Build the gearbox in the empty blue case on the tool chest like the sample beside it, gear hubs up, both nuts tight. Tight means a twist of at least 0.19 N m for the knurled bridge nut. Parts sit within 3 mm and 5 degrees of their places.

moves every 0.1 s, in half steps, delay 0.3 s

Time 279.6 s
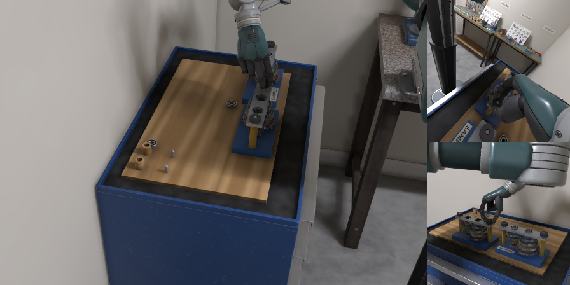C539 R539677535523597490496491401015t512532624i524558623m506565625r490540560l479540554e598616588

R496502494500550502500t516537481i497494498m495475487r500501498
Rt520536482m496473486l500501499
Rm506476488r499501499
Rt522535482i497494498r499502499
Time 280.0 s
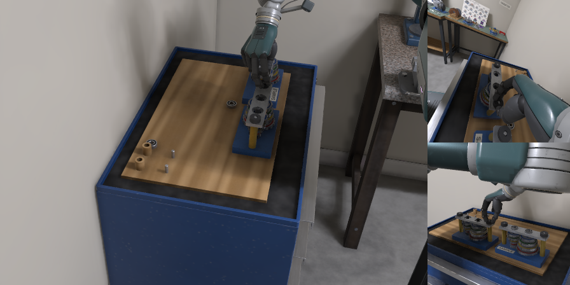C539 R540677535515597479445491417011t503535622i524555622m503567626r490541557l478541552e615614592

R492502495502500502500t517527489i498496498m497479491r500501500
R492502495502490502500t507511497i500499499m493491497
R492502495500480502500t501500500i501501500m494500500r501499500
R492500495500472500500t501500500i501502501m497501500r500499500
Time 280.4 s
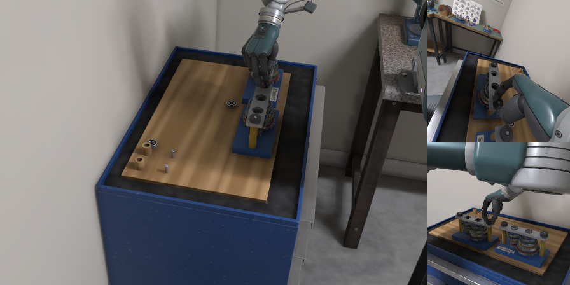C539 R540677535514597479443491419011t503534622i524554622m512567625r490542556l478542551e618613593

R494500496500466500500t500500499i500503501m499503500e460502493
R496500496502450500500t500501499i500504501m499503500
R498500496502436502500t501496500i501509501m499506500r500499502l500499501
R498500496500428500500t507494501i500513502m500503500l500498504
